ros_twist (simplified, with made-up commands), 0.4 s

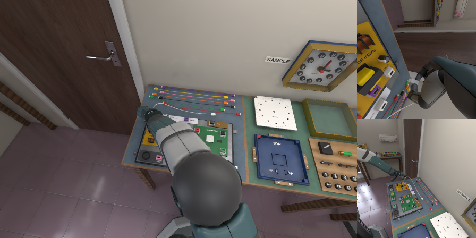R -62 707 81, 42 58 -70, -83 56 -3, 3, tips 19 33 107, 18 58 108, 6 45 62. Base. Head 77 58. Camera -44 240 743, 11 51 -85, 98 -22 0

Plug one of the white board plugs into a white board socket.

twist: {linear: {x: 0.001, y: 0.000, z: 0.000}, angular: {x: 0.00, y: 0.00, z: 0.00}}
gripper: {position: 0.000}
thumb: {thumb_x: 0.000, thumb_y: 0.000, thumb_z: 0.000}
index: {index_x: 0.000, index_y: 0.000, index_z: 0.000}
middle: {middle_x: 0.000, middle_y: 0.000, middle_z: 0.000}
cmd_vel: {linear: {x: 0.232, y: 0.015}, angular: {z: 0.333}}
head: {pan: 0.00, tilt: 0.00}
